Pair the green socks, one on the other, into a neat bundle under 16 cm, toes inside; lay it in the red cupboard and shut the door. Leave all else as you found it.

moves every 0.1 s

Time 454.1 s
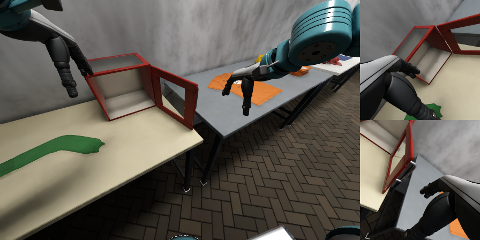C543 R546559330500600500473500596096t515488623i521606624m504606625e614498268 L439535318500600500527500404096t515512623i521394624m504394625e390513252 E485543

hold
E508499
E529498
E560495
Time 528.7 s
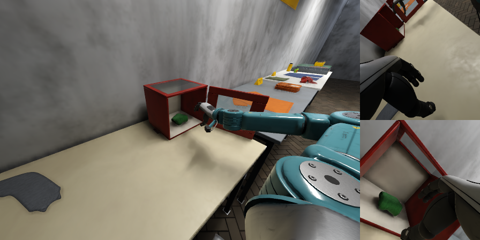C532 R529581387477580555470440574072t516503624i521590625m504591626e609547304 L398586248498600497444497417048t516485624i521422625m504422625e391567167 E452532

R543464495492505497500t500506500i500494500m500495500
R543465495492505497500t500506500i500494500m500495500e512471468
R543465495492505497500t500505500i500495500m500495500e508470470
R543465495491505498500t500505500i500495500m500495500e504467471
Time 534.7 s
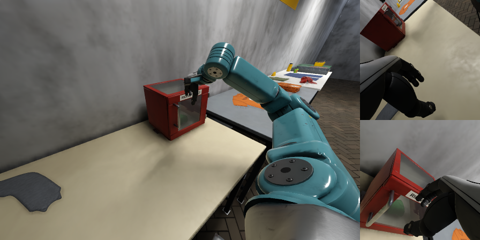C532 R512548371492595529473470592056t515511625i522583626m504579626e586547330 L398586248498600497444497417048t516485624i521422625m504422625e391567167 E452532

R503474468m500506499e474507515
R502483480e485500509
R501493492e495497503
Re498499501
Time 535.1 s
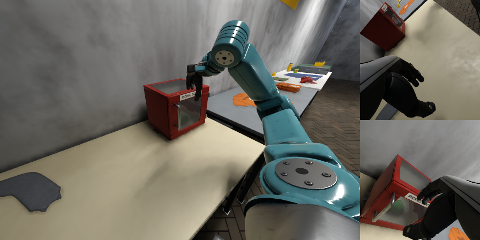C532 R513540362492596528473470592062t515508624i521585625m504585625e579548333 L398586248498600497444497417048t516485624i521422625m504422625e391567167 E452532

hold
hold
hold
hold
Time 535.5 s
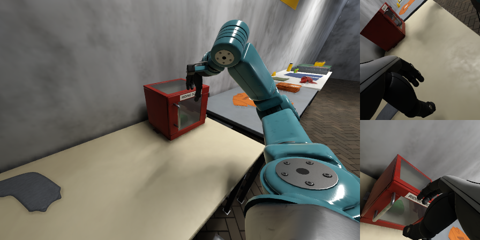C532 R513540362492596528473471592062t515508624i521585625m504585625e579548334 L398586248498600497444497417048t516485624i521422625m504422625e391567167 E452532

hold
hold
hold
hold
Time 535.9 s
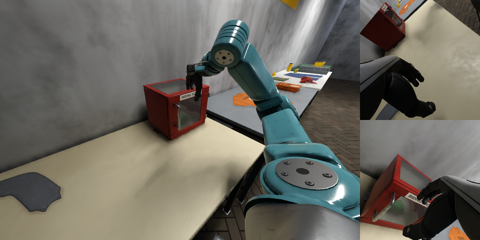C532 R513540362492596528473471592062t515508624i521585625m504585625e579548334 L398586248498600497444497417048t516485624i521422625m504422625e391567167 E452532

done
